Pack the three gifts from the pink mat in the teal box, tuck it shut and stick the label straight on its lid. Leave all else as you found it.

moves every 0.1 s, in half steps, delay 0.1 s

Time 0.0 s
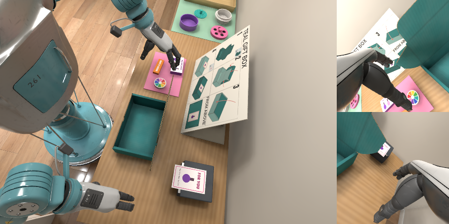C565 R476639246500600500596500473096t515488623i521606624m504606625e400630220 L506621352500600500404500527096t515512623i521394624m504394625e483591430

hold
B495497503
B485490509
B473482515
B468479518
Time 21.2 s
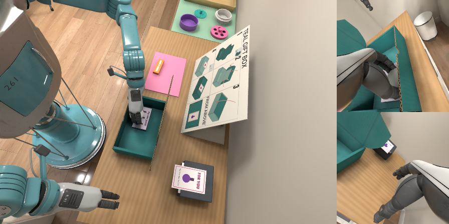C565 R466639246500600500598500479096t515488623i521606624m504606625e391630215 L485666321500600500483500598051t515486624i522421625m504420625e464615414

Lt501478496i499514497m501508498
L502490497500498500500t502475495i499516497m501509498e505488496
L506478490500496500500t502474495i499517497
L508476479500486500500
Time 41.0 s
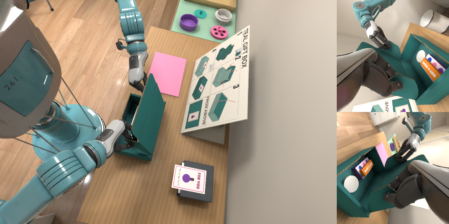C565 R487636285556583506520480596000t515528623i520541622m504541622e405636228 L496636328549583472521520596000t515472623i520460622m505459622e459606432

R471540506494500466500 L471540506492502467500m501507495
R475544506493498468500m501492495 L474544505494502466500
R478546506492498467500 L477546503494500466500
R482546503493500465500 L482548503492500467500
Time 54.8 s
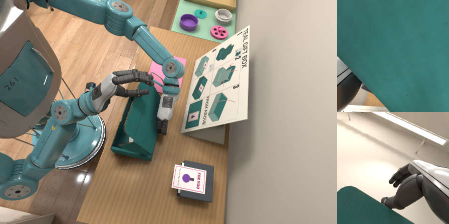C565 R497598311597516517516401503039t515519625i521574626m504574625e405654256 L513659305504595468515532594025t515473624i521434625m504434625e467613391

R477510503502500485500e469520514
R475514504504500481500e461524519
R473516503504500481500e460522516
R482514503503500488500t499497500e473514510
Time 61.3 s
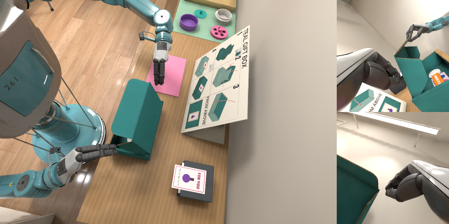C565 R476625273591524533523403508000t515542623i521550625m504549624e361662251 L505634340503576435500565576000t515458624i522449626m504451625e454614435

R532548493499494506500t501506498i499496498m500499500 L451498504481496505500
R521532496500496504500t501499500i499499500m500501501 L467498501486498504500e471526518
R507514500499498502500i499499500 L486500501
Ri500498499
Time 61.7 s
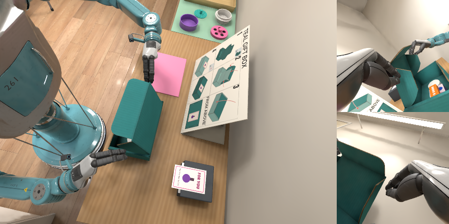C565 R481633272589527537525404510000t515541624i522551626m504549625e366664256 L497633341503568427497573568000t515458623i522449626m504451625e447620441

Rt500502499 L500500500500500500500
hold
L501500498
R505502512 L502502489
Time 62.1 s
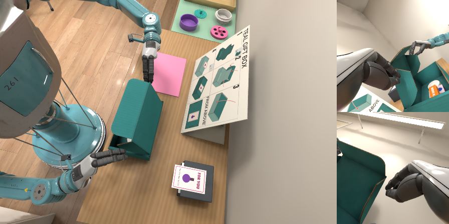C565 R481634272589527537525404510000t514541623i522551625m504549625e366664256 L497633341503568427497573568000t515458623i522449626m504451625e446620441

R511504525 L502504478
R510504527 L500504477
R502504520 L497504482
R497504517 L491504488
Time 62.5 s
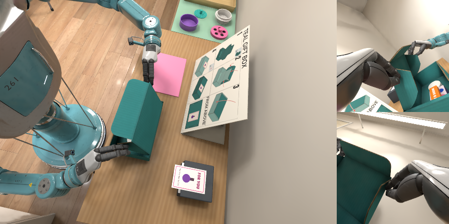C565 R483634276589527537525404510000t514541623i522550625m504549625e367664257 L497634337503568427497573568000t514459624i522450625m504451625e448621439

R494508515 L487508490
R486514512 L482514494
R481520509 L478520498
R475526506e472502516 L476528502
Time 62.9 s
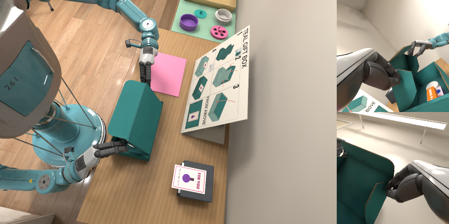C565 R481637279589527537525404510000t514541623i522550625m504549625e365665260 L494636336503568427497573568000t514459624i522450625m504452625e447622439

R473534507e467500513 L473536503
R475540506e469498514 L473540503
R478542506e473498514 L476542505
R480542502e477498512 L481544505
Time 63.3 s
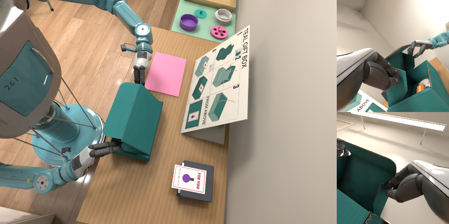C565 R475644280589527537525404510000t514541623i522550625m504549625e359665264 L489643336503568427497573568000t514459624i522450626m504451625e443625441

R486540501e483498506 L485542505
R497514498e493496484 L496514502e490516497
R506480497e505494468 L507480500
R515460495e515494458 L515460497
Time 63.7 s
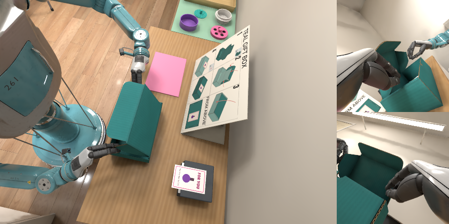C565 R473649280589527537525404510000t514541623i522550625m504549625e355664264 L487648337503568427497573568000t514459624i522449626m504451625e440629442

R520454493e523494458 L523454497
R516468496e518496469 L517468498
Rt501503500i499497500 L507486500
R500498500
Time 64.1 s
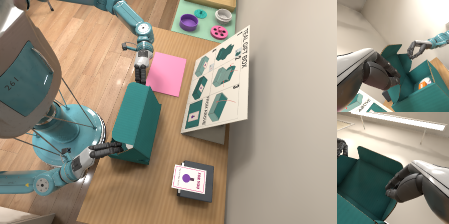C565 R477641279589528537525404511000t514541623i522551625m504549625e359663256 L490641337503568427497573568000t514459624i522449626m504451625e443626441

hold
L500500500
R488498497500498500500t501496500i500504500m500507501 L503496511497500498500t500504501i500495501m500493501
R473496491498496499500t500481502i501518502m499523502 L505490526495500497500t500520502i502479502m499476503
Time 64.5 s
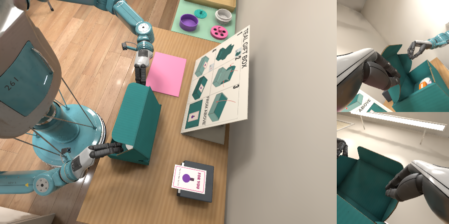C565 R476641279589527537525404510000t514541624i521551626m504549625e359663256 L490640337503568427497573568000t514459624i522449626m504451625e443626441

R467492481496492500500t501471501i501529501m500533501 L506484529493500496500t500531501i501471501m500466501
R471490471493486500500t500471500i499526500m501524500 L507482523490500497500t500530500i500469499m500476500
R483488462493480500500i499521498m501516498 L509480512490500497500t501518499i499476497m501486498e490516497
R494486455491476499500m500509499 L508480502491500495500t501508499i498487497m500491498e494520490
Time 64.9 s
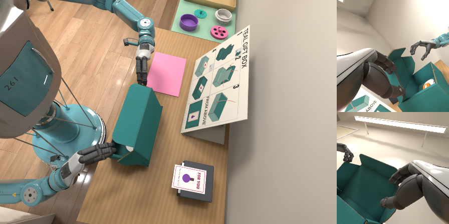C565 R470639275586529543524404516052t515512625i521578627m504580626e354660250 L492637342505564423499577564055t514489625i523418627m504420626e441627443

R505480452489474498500t500496499m500506499 L506480497491500495500i499497499m500494499e498518487
R511476458488472500500 L508480495490500497500i499502501e501516487
R520472470488474500500 L508480495490500497500e499516486
R527470481491476499500 L506480494491500495500i500502500e500516484
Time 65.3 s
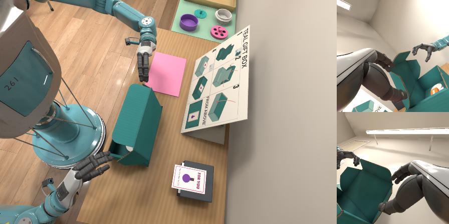C565 R471635266576533556520406528066t515506624i521587625m504587625e361654236 L493632342507558419501581558066t515493624i521412625m504413625e440630441

R529470489491478499500 L506480494491500495500
R532472493490480501500 L506482494490500497500
R533472496491482499500 L506482494490500497500
R531472499493482500500 L505482491491500495500
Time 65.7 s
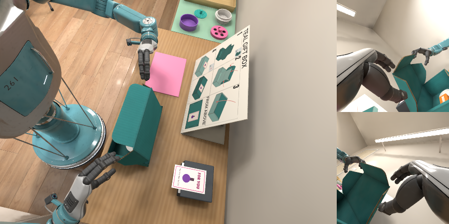C565 R477629264566537566514408537066t515506624i521587625m504587625e374648227 L495628340509552415504585553066t515494624i521413625m504413625e440633438

R528476507493484500500 L504486489491500495500
R525484512493486500500 L502488485492500498500
R518492517496490500500 L501494482494500499500e502520478
R509498519498494499500 L500500481495500497500e500522477
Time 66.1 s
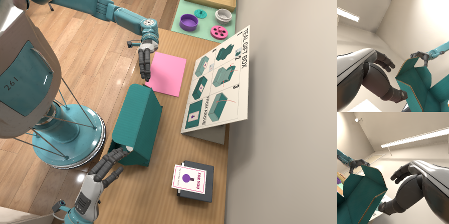C565 R482625266558540571510410543066t515506624i521587625m504587625e385643224 L495625338510547412506588548066t515494624i521413625m504413625e441635435

R507504520500496500500 L497506482e500518481
R505506519 L497504482498500499500
R504506521498498499500 L497506482498500499500
R502504520 L497506482
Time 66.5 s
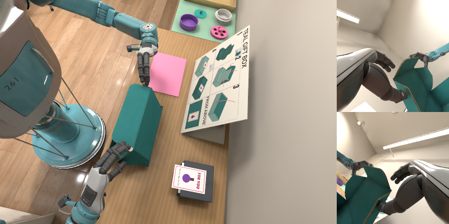C565 R484626270556540572508410543066t515506624i521587625m504587625e389643225 L495625334510545411508589546066t515494624i521413625m504413625e441639431

R502504513 L497506489498500499500
R501502505
hold
hold
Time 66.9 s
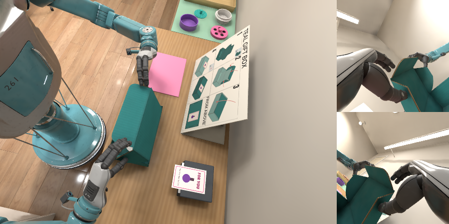C565 R484626273556540572508411544066t515506624i521587625m504587625e389644226 L495626332511544411508589545066t515494624i521413625m504413625e441641429

R500500504495502504500t501501501 L505498487506504501500
R501498510490504508500 L507498476512506503500
R502498513494504510500 L503498476510504506500
R498500515500502512500 L497500482506500510500
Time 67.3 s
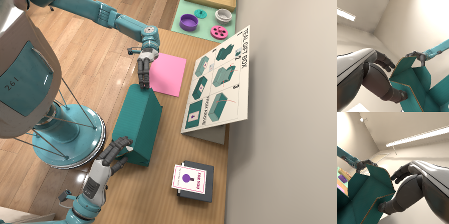C565 R484626274556546569512413548066t515506625i521587625m504587625e389642224 L495626329507549413508587549066t515494624i521413625m504413625e444638427

R500502516501500510500t501501500 L496502484503500511500
R500502519500500507500 L494502483502500508500
R502502517499500506500 L496502484501500505500
R501502514 L495500485503500502500t500499501
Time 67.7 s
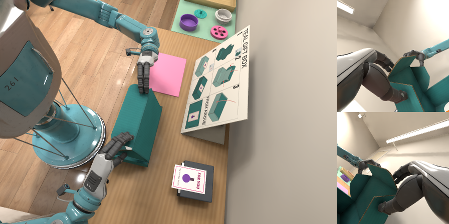C565 R484627277553549569518414547066t515506625i521587625m504587625e389641223 L494627325504552414502586552067t515494624i521413625m504413625e446637427

R502500508499500502500
Rt502502499
hold
L501502498t501498500
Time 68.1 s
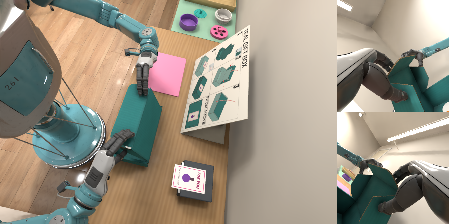C565 R484627279552551569519415548067t515505624i521587625m504587625e389640222 L494627324504553415502585553067t515495625i521413625m504413625e446636426

Lt501498500
R499500502498500499500 L498502499
R491504507491500495500t501503501 L491504495506502494500
R483508509484502491500 L483508493513504487500t501498499
R476516509486502485500e475512504 L477514496508502479500e496494511
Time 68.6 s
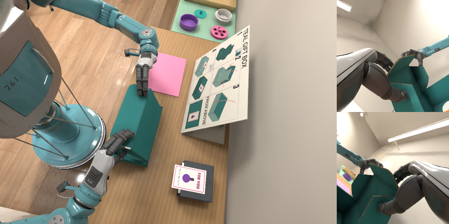C565 R484627279553552567518416551067t515505624i521587625m504587625e389640222 L493627324504554416503584554066t515494625i521413625m504413625e447636426

R473520507491500476500 L473518503499502474500e480512511
R470524508493496473500 L471524506495504474500e473526507
R470528508495494474500 L469528505493506473500
R474532505495492474500t500502500 L472530504496508472500
